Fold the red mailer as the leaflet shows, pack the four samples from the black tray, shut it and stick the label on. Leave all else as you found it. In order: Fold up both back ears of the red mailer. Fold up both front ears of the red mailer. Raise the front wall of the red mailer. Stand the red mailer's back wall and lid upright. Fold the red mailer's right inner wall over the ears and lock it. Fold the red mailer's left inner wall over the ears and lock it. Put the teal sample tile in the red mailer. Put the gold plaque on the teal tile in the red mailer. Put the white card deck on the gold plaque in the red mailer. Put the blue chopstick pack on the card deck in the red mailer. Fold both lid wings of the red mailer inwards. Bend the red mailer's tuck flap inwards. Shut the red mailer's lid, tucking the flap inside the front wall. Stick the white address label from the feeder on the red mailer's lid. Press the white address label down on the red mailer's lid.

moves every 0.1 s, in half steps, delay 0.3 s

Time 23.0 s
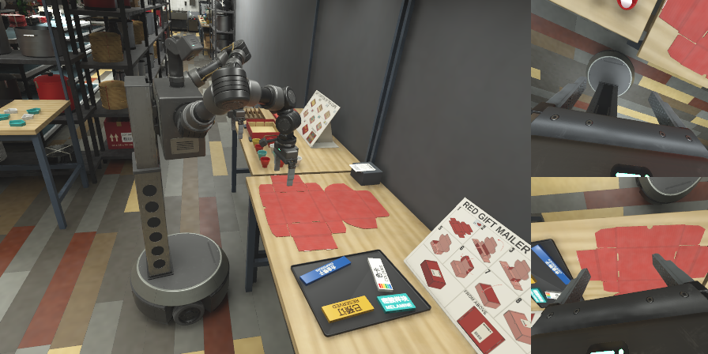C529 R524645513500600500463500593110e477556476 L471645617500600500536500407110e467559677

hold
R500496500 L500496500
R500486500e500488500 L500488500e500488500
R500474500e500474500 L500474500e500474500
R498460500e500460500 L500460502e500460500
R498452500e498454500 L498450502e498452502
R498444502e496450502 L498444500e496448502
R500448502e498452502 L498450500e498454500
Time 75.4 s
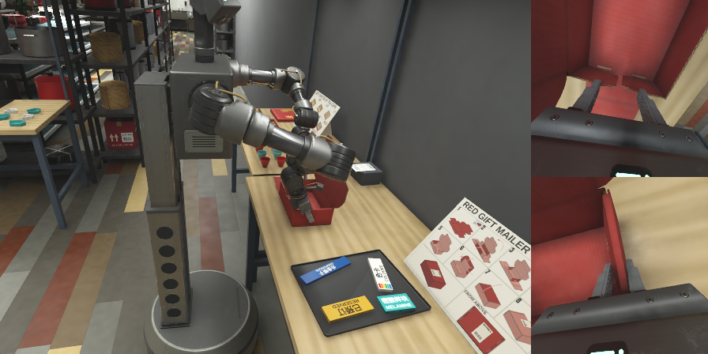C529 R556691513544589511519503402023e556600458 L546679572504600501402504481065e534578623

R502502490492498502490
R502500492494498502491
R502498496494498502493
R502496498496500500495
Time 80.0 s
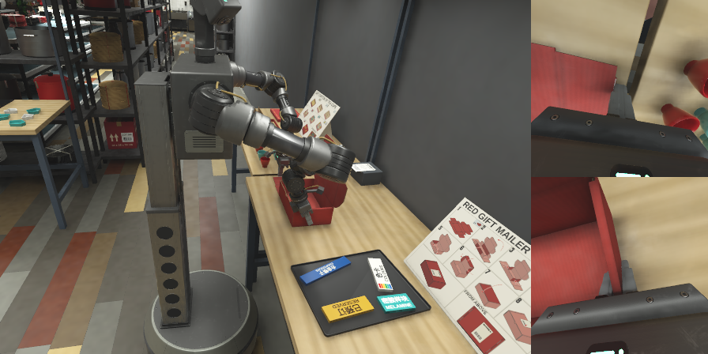C529 R555694511541591508519500402010e556601458 L529697613498599511482489598000e515588649

L498486492
L500480492
L502474490
L504468486
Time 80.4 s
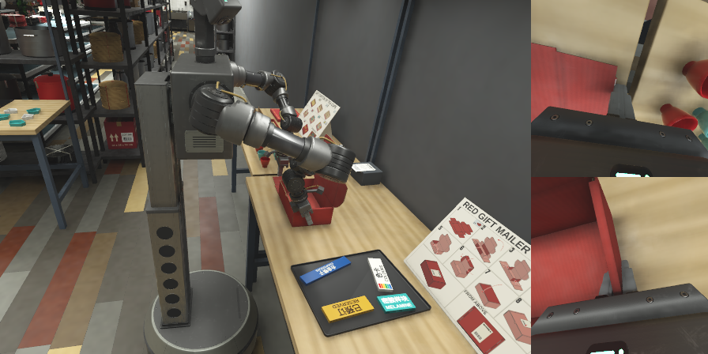C529 R555694511541591508520500402010e556601458 L528696613498599511482489598000e515587649

L505462480498500500500
L507460476
L509460468
L509464466
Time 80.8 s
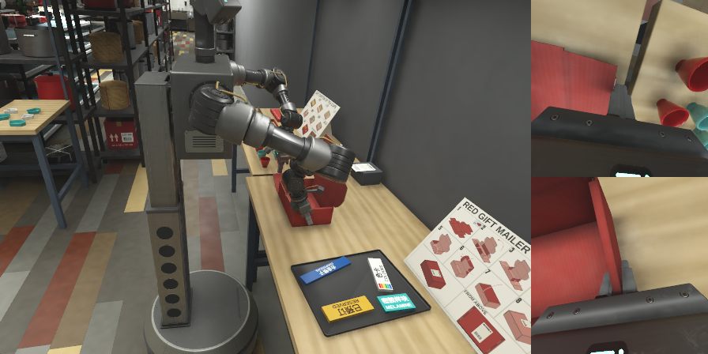C529 R555694511541591508520500402010e556601458 L528690611498599511481488598000e516583649

L507478480
L502498502
L495520528e479506521
L492540544496500500500e467516531
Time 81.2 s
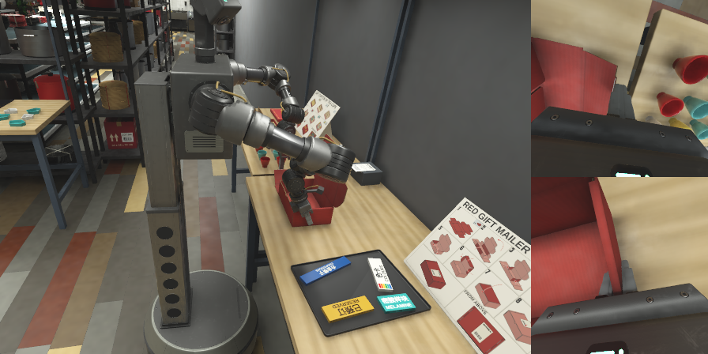C529 R555694511541591508519500402010e556601458 L529683607498599511482489598000e518579648

L493558542488500498500e453526540
L495568530480500497500e442538544
L500552508476500495500
L504528488472500493500
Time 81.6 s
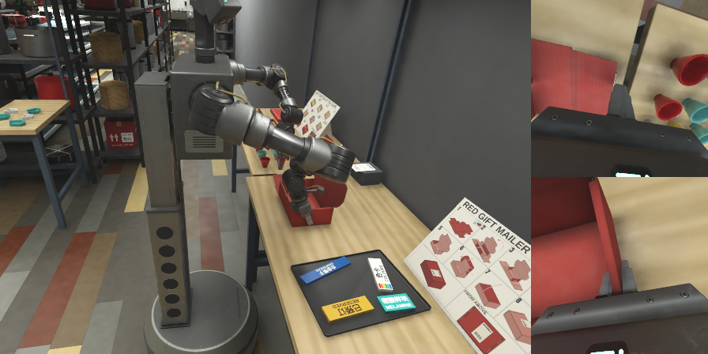C529 R555694511541591508519500402010e556601458 L528690614498600508482492598000e513582653

L509508480470500493500
L505500484472500495500
L504490490480500495500
L502480492488500498500
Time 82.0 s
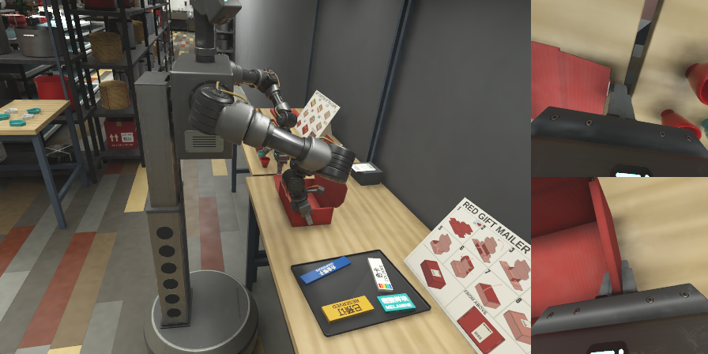C529 R555694511541591508519500402010e556601458 L528697613502599489482511598000e503587660

L504466488488500498500
L505454484486500498540
L507442478484500497540
L507434470480500497540
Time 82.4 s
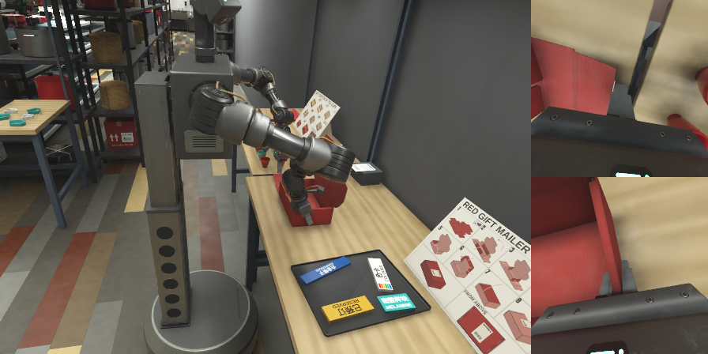C529 R555694511541591508519500402010e556601458 L528693611504597478482522596000e497585664

L509432466478500497540
L509434464478500495540e477474515
L509440460486500498540e498474504
L512446450494500498540
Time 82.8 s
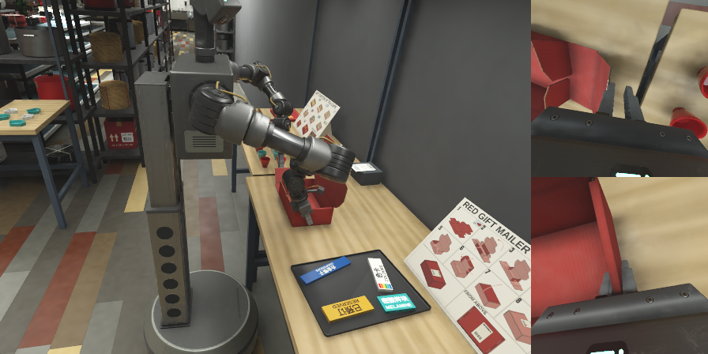C529 R555694511541591508519500402010e556601458 L529680606506594466483535592032e491580669

L520456441504500494529
L526466433508500488500
L531482429509500484500
L533496427507498482500
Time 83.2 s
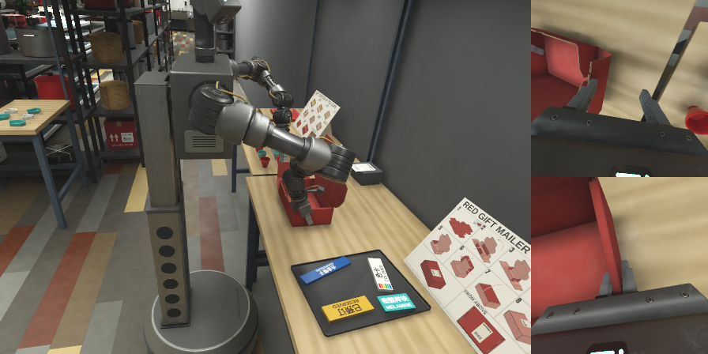C529 R555694511541591507518500402010e556601458 L531669597509592461484540590089e494575668

L533510427505498480500e560522454
L531518427503500480500e558526452
L528528431503500482500
L526532441505500484500
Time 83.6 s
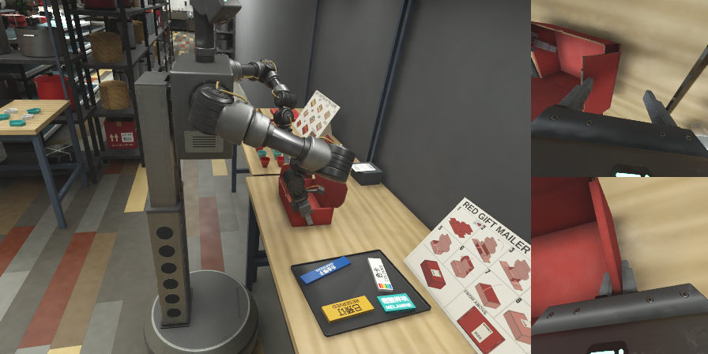C529 R555694511540591507518500402010e556601458 L537667582521592466488537592090e506577660

L517522463502500488500
L511508484
hold
hold
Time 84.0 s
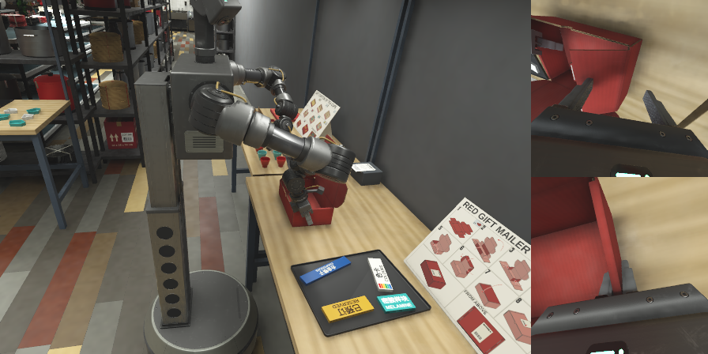C529 R555694511540591508518500402010e556601458 L542672570531589468492536593089e515584651

L512518498504500492487
L520532495509500482465
L522540495515496477500
L518540497519494479475
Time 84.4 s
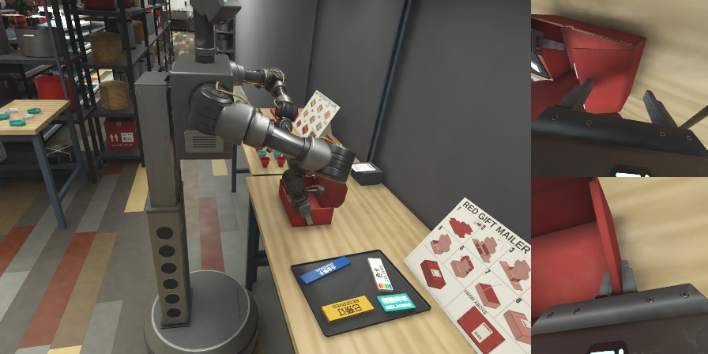C529 R555694511540591507518500402010e556601458 L543672570534589468493536593087e514585650

L510544496520492489500
L504548492522490499500
L500550492524488503500
L498552492528488505492
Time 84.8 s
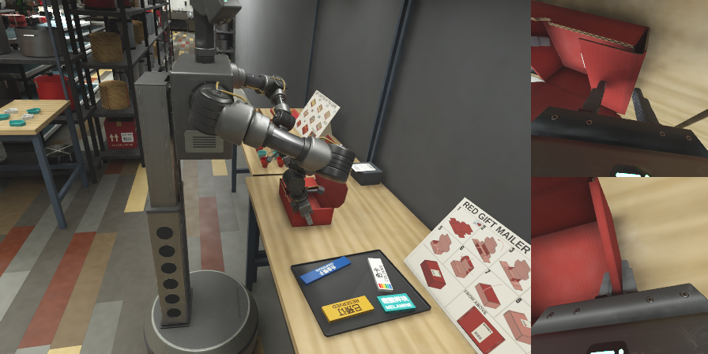C529 R555694511540591507518500402010e556601458 L545680568546586479495526596048e518594644

L498546498530486507500
L500540500528486507490
L497528516520490505490
L495520522508496502490
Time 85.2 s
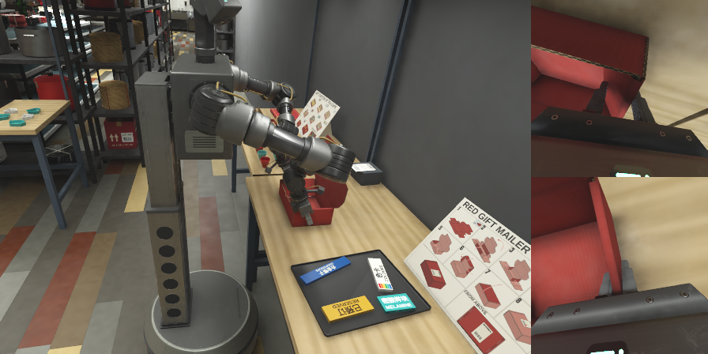C529 R556694511540591507518500402010e556601458 L545689567545589498486509599040e529598624

L497512524
L497512520
hold
L500512514504498502490
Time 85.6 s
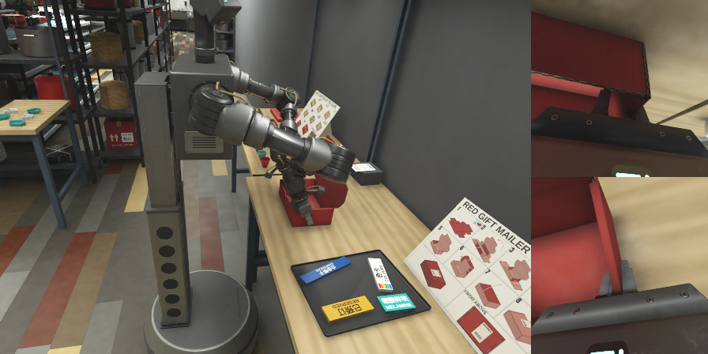C529 R556694511540591508518500402010e556601458 L545691569544590506482502598026e530600619

L499508516504498502490e502496496
L500506514506498504490
R506512496500500492500 L502504512508500504490
L502500510506500502490
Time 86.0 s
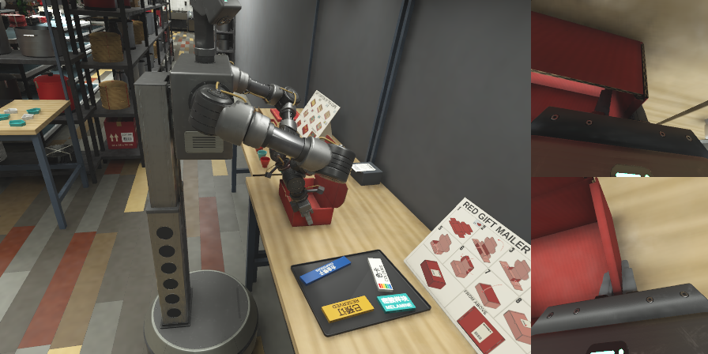C529 R556694511541591508518500402010e556601458 L544691570544589505482503598023e530600620

L502498508506500502491
L502496506506500502492
L502494504504502500493
L502494500502500500495
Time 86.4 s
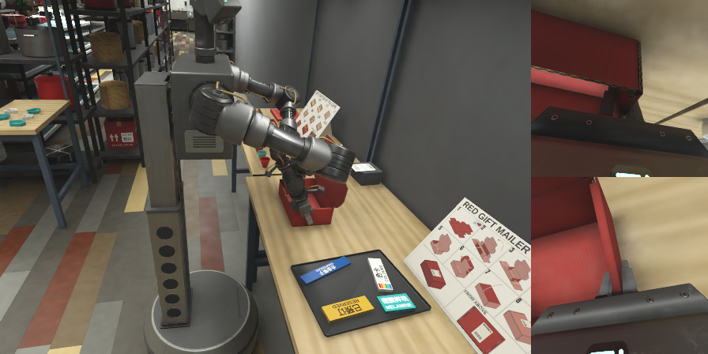C529 R556694511541591508519501402010e556601458 L544691571543590507481502598014e531599619

L502494500500500500495
hold
hold
hold
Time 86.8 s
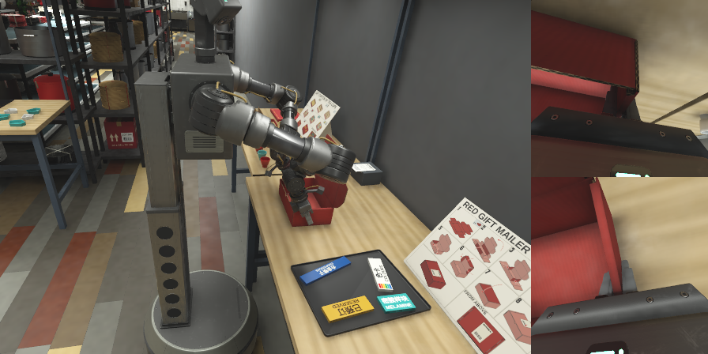C529 R556694511541591509519501402010e556601457 L544690571543590509481499598009e532598617

L502508500498500500508
L502518500
L500526500
L500530500
L500534500500500502508
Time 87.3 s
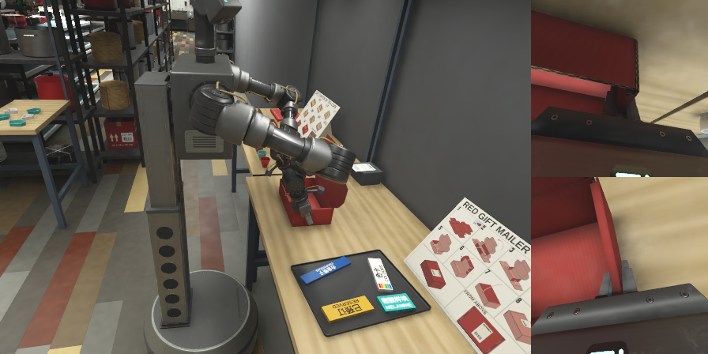C529 R556694511541591508518501402010e556601458 L544690571543590508482500598009e531599619

L500536500
L502530500
L504532500
L504532500
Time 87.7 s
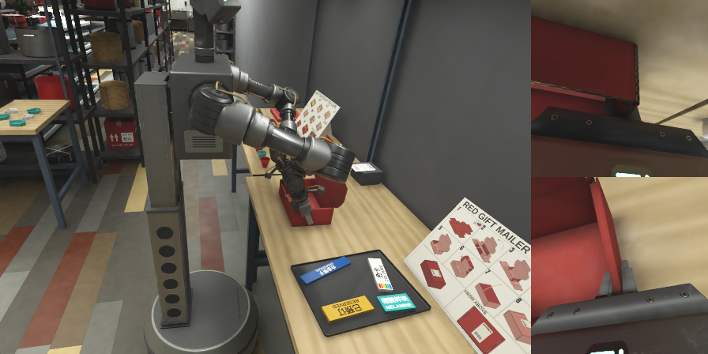C529 R556694511541591508518500402010e556601458 L544694571542590508482500598010e530601619

hold
hold
hold
hold
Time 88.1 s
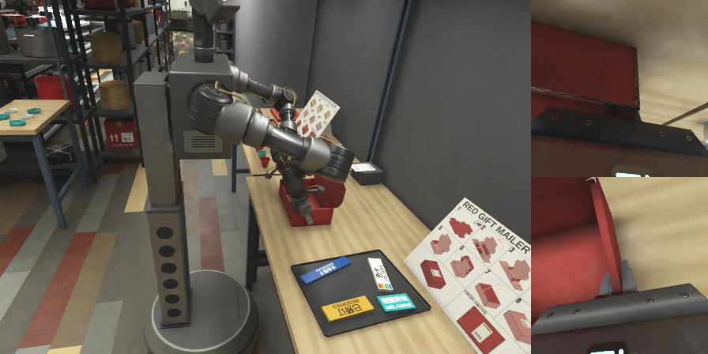C529 R556694511541591508518500402010e556601458 L544695571540592508482500598010e530601620

R506506498500500492510 L506514502500500490510
R506500500500500492521 L504502502502500490520
L504498502
hold
hold
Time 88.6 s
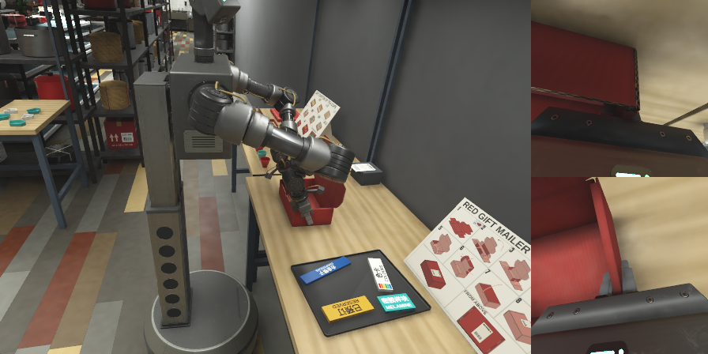C529 R555694511541591508518500402011e556601458 L543695571539592507482500598010e530601620

hold
R502504500500498498500 L502504502
R502496500 L500498502500500498500
R502452500e513460516 L500460500e516468489
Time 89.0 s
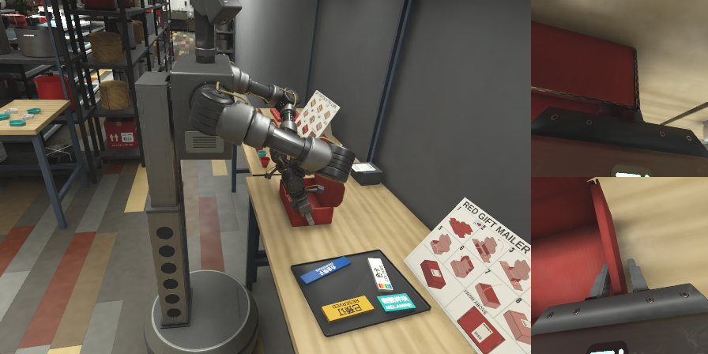C529 R556693511543590508518500402031e556601459 L544694571542590508482500598029e530601619

R500402498e528396543 L500414498e541414467
R503378484e531356541 L500386500e554366450
R507390460498502498540e524358513 L498388508500496500470e546352452
R519432425500504500540e512404444 L493410528492478508500e514378502
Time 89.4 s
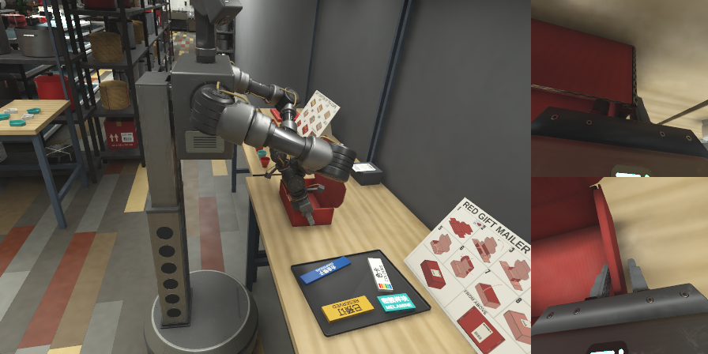C529 R556687511543590509519500402031e559591462 L544689571543590507482501598030e533594617

R532474391500508502540e502456380 L488436548481458515500e482416565
R546502376504528510540e492486344 L486464558469434525500e454452616
R558508378509550514540e479490345 L484480557459418529500e435472634
R564506386511562516537 L482488555455410530500
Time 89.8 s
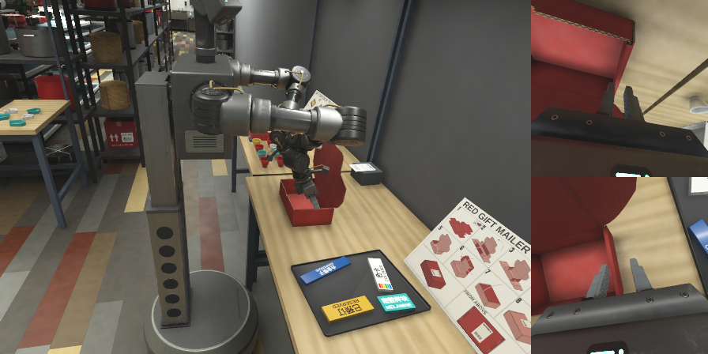C529 R559669501544590508518501402052e562571453 L543668575540591508473504596003e537569618

R566504388511566518500 L482486553455408532500
R570504390513568518500 L482486553453408532500
R572506392513566516500 L484486549453410530500
R572508390511564516500 L486486550455410530500e395510594
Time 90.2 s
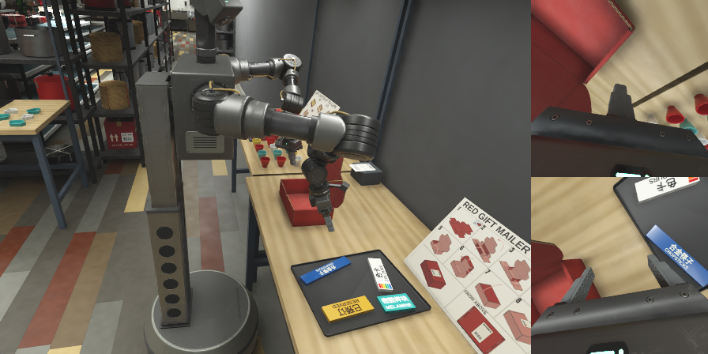C529 R571670476536593500483507402109e556569424 L540664586519598498423517562000e522566644

R572506392511564518500 L490484546457416528500
R572506394513566518500 L495490530473446519500
R572504396513566516500e494504488
R574506393511566516500 L502500498498498502500
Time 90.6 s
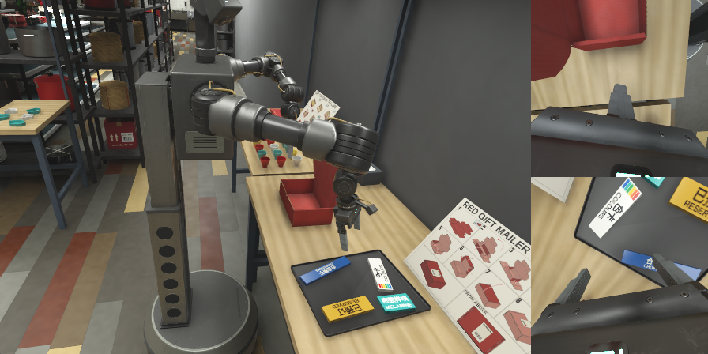C529 R585671454522597495439510421110e550570410 L537661596507596473400507498000e501568664

R574506397511562516500
R565506406510548512500
R559502420506534508500
R546500436502522506500
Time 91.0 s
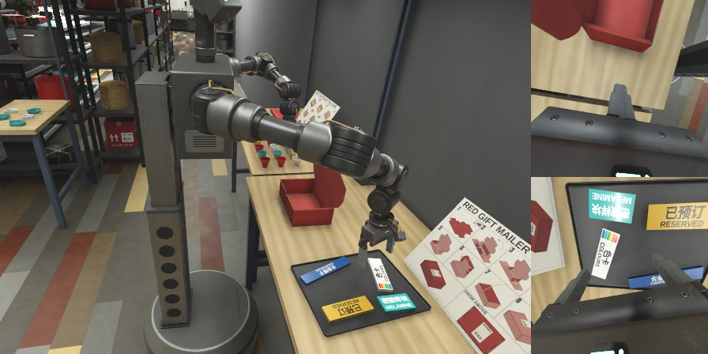C529 R600672432507600497409505458110e550572410 L537660599506594466402500482000e498569666

R529498463 L498500502
hold
R502500498498500498500
R500500498
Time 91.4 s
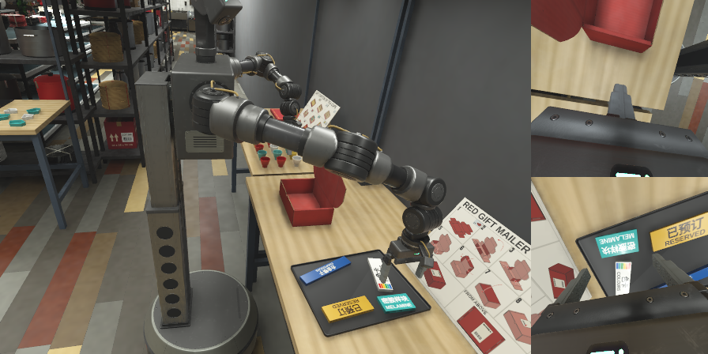C529 R611673417500600501402500480110e554578421 L537660599506594466402500482000e498569666

hold
hold
hold
hold
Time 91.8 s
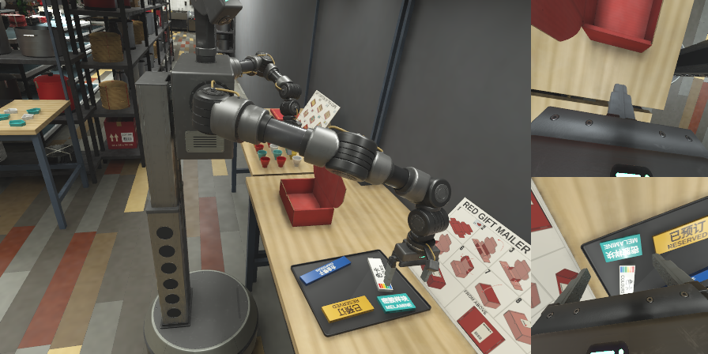C529 R612673416501600500402501480110e554578420 L537660599506594466402500482000e498569666

R498500502 L498498500
L496498500
hold
hold
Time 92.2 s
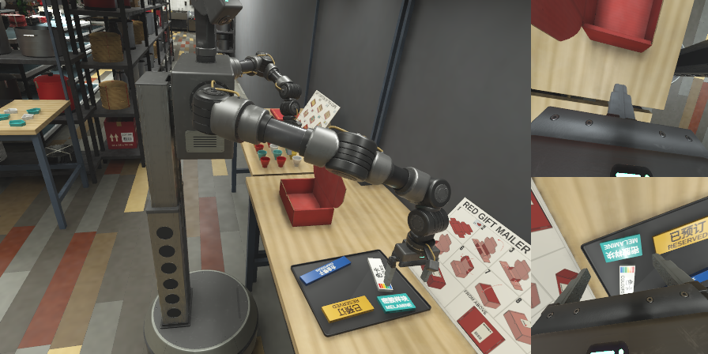C529 R612673417501600500402501480110e554578420 L537660599506594466402500482000e498569666

hold
R498542496
R498584494e505564536
R498604496e504586554
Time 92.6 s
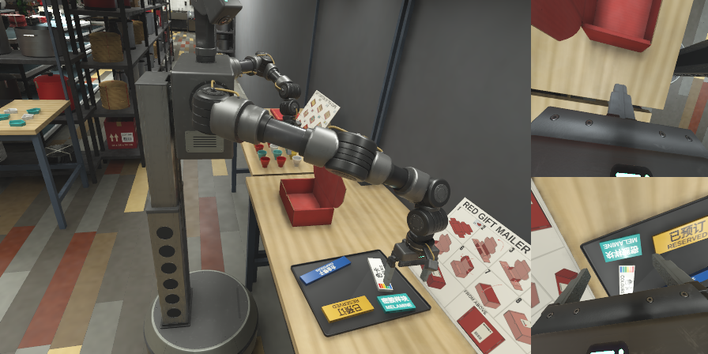C529 R612673417501600500402501480110e554578420 L536660599506594466402500482000e497568666

R502590500
R500566502
R500540502 L500500500
R502516500
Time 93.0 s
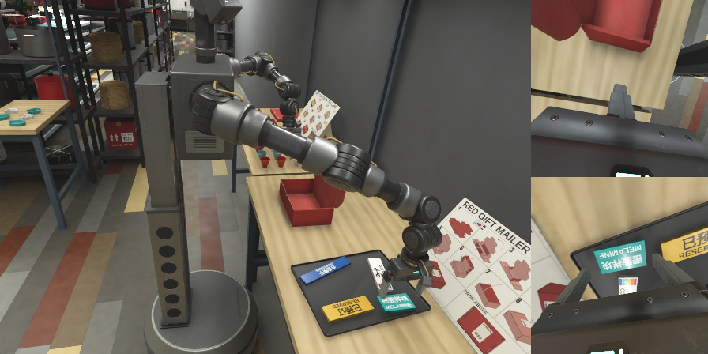C529 R611691416500600500402500480110e555593430 L536660599506594466402500482000e497569666

R500506500
hold
R500502500500500500460
R500500500500500500460
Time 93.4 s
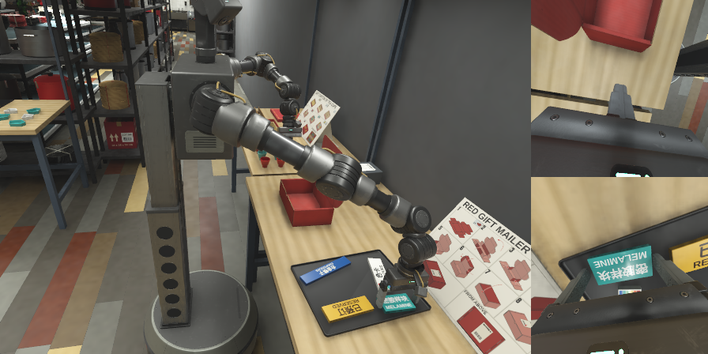C529 R611696416501600500402501480110e554599435 L536660599506594466402500482000e497569666

R500500500500500500460
R500500500500500500490
R500500500500500500490
R500500500500500500490
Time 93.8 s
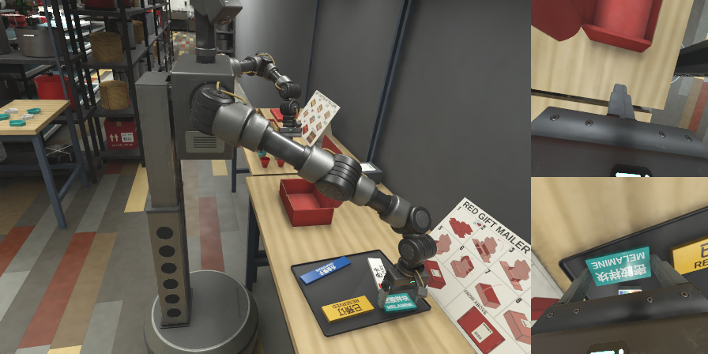C529 R611696416501600500402501480099e554600435 L536660599506594466402500482000e497569666

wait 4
R498484498
R498464500
R496420504
R485388515
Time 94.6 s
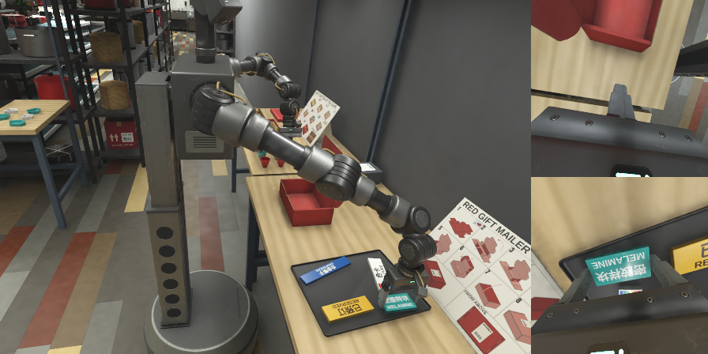C529 R611696416500600500402500480099e554599434 L536660599506594466402500482000e497569666

R468382545
R447408576
R434446602
R428478614
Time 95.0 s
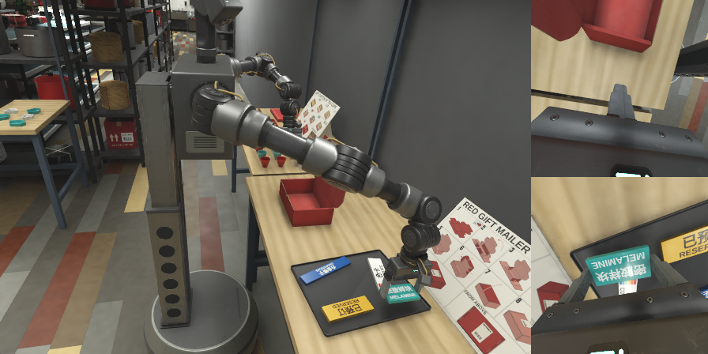C529 R610679418501600499402501480099e553580417 L537660599506594466402500482000e498569666

R424498617e500498498
R422502619e504500510
R420502619502502502500e513506524
R420502619e521510541 L498500500
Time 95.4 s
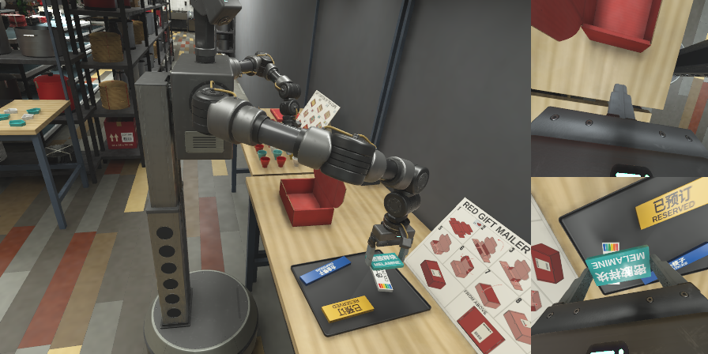C529 R597669438501600499402501480099e550574410 L536660599506594466402500482000e497569666

R420502619
R426500619
R426502621e531502579
R434500624e536482603
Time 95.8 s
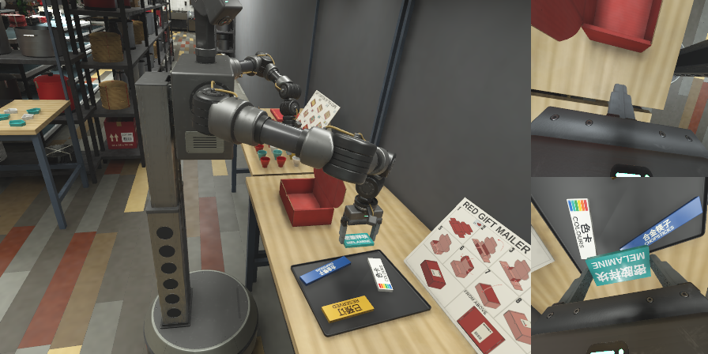C529 R581670462501600500402501481099e553576417 L536660599506594466402500482000e497569666

R440500626e532486613
R445502628e524506619
R451504630e516512625
R459504631e509494638
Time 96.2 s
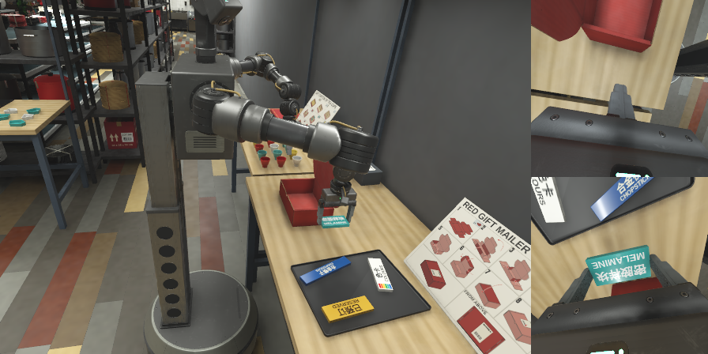C529 R567670487501600500402501481099e560575436 L536660599506594466402500482000e498569666

R467502635e499490642
R471504635e487504636
R471504635e477512631
R474504625e470512623
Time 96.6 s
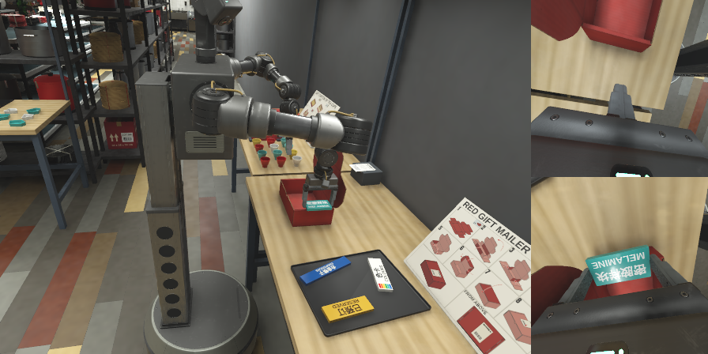C529 R558671514500600500402500481099e562575464 L536660599506594466402500482000e497569666

R483502581e477506581
R495500532
hold
hold
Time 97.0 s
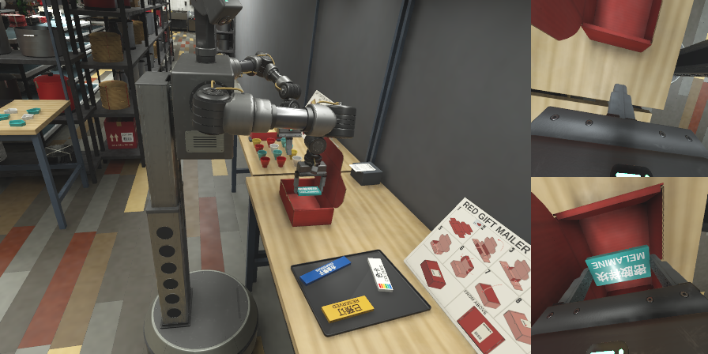C529 R552672541500600500402500481099e556577487 L536660599506594466402500482000e498568666

hold
hold
hold
R498498500
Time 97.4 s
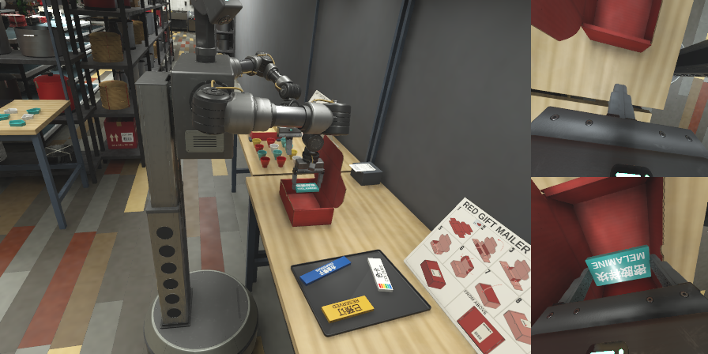C529 R552672542500600500402500481099e556577487 L536660599506594466402500482000e498568666

hold
hold
hold
hold
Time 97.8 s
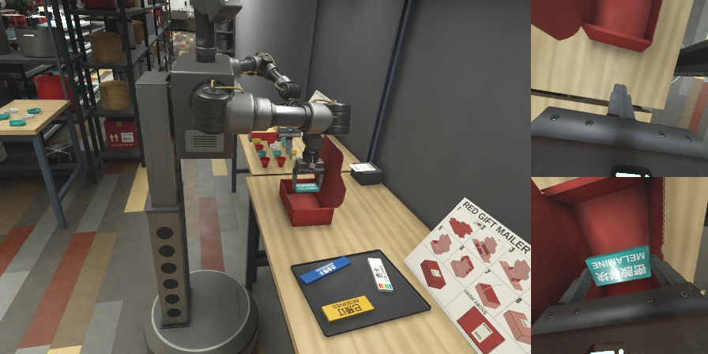C529 R552672542500600500402500481099e556577487 L536660599506594466402500482000e498568666

R500542500
R502586500
R500610500500502500500
R502604500
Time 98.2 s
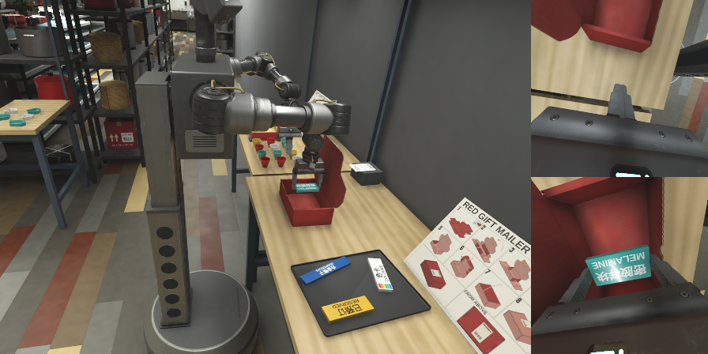C529 R552672542500600500402500481099e556579487 L536660599506594466402500482000e498568666

R500574500
R500540500500500498510
R498514500500500498506
hold
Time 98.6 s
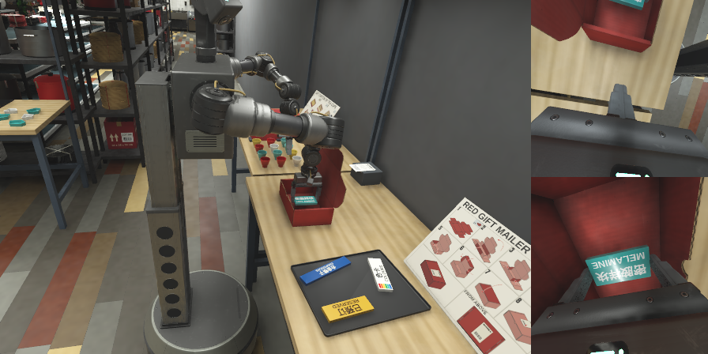C529 R553693542500600500402500482099e552593490 L536660599506594466402500482000e498568666

R500502500
hold
hold
hold
